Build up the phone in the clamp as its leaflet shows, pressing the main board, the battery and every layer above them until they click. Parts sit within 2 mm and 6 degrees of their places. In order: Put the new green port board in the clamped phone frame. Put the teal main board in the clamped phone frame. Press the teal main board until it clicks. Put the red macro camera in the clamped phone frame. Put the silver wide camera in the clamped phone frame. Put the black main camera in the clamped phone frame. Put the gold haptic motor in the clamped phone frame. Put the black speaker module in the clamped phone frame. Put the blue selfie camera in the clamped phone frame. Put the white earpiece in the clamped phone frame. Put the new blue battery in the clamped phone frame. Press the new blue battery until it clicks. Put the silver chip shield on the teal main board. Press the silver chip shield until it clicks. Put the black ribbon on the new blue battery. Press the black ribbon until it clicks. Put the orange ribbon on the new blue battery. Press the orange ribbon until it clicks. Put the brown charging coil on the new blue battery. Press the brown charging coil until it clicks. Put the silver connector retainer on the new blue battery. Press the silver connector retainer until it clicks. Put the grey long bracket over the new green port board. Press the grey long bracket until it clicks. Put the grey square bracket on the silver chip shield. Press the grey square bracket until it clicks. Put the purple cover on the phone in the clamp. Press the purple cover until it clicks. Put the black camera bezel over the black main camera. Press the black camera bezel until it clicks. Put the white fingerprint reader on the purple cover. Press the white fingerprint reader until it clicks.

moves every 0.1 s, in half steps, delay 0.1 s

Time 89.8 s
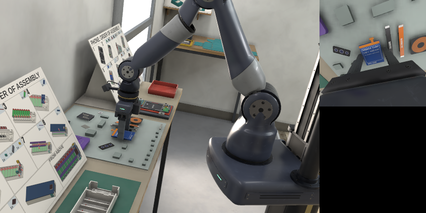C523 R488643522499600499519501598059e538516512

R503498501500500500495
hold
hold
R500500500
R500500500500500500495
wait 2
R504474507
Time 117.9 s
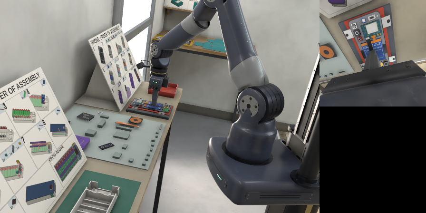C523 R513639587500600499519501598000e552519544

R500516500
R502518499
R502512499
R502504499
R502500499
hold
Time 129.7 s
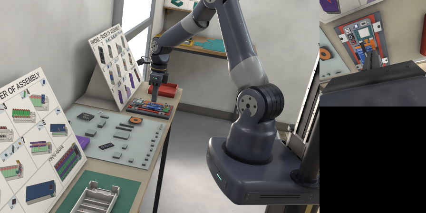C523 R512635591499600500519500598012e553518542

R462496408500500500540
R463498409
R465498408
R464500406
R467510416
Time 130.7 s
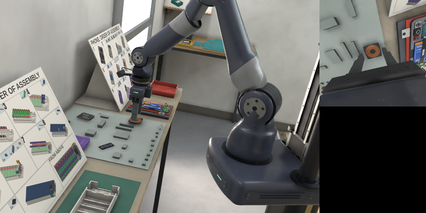C523 R497641554500600500519500598057e544516527

hold
hold
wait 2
R501500502
hold
hold
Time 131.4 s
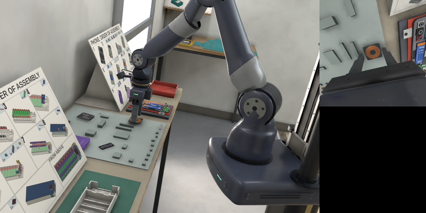C523 R497641554499600500519500598057e543516527

hold
R500506500
R500514500
hold
R503502501
hold
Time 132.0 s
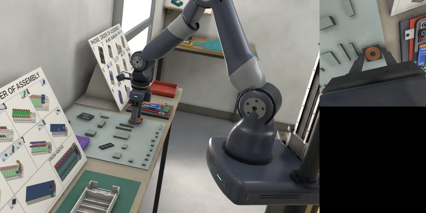C523 R497643554499600500519500598057e542517528

hold
R500500500500500500497
hold
R502500499500500500497
R502498499
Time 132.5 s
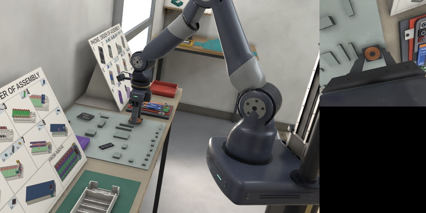C523 R497643554500600500519500598051e542517528

R500498500500500500497
hold
R502500499500500500497
hold
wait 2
R503472505500500500497
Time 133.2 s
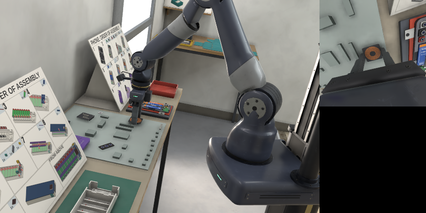C523 R497643554500600500519500598050e542517528

R508448516
R524452549
R539474580
R546488597
R548496600
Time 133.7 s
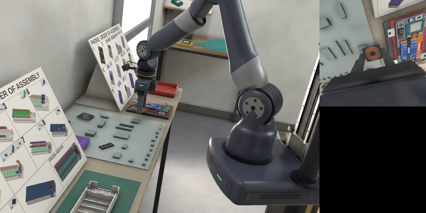C523 R503634567499600500519501598049e550514532

R546502594
R543508585
R528518556
R514526532
R505518511
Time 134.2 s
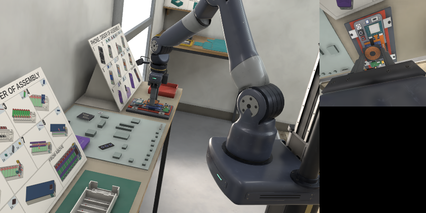C523 R513637588499600499519501598049e553519543

hold
hold
hold
R500500500
hold
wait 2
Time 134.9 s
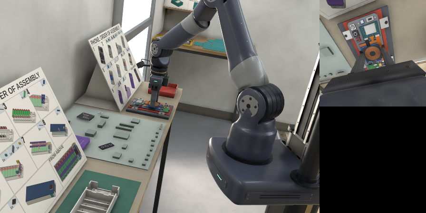C523 R513639589499600500519500598049e552519544

R502502499
R502504499
R500504500
R500504500
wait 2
R502502499501500502505
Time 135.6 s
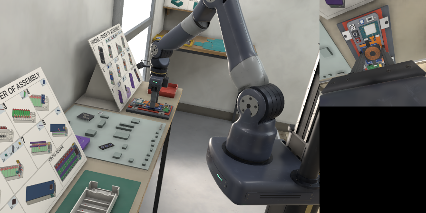C523 R513640589499600500519500598049e552519544

hold
R500502500500500500500
hold
R501498502
R501492502
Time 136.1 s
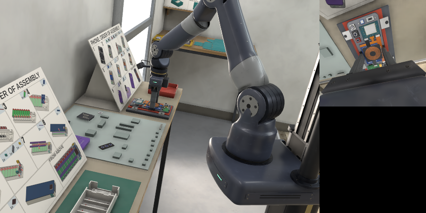C523 R513640588499600500519500598054e552519544

R500492500
hold
R502498499
R502498499
hold
hold
